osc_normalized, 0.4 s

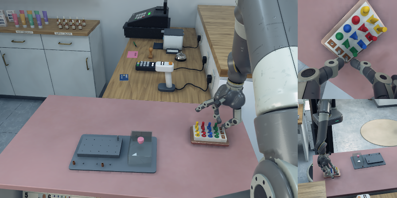R 618 -245 72, 6 3 -100, 91 42 7, 12, tips 0 -19 175, 30 113 166, 0 17 178, -30 113 166. Base. Camera -74 253 697, 81 -21 -55, -24 -97 1

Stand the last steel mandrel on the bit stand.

[0.032, 0.364, 0.141, 0.000, -0.007, -0.225, 0.82, 0.000, -0.006, -0.005, 0.000, 0.029, -0.021, 0.000, 0.000, 0.000, 0.000, 0.036, -0.025, 0.000, 0.000, 0.000]
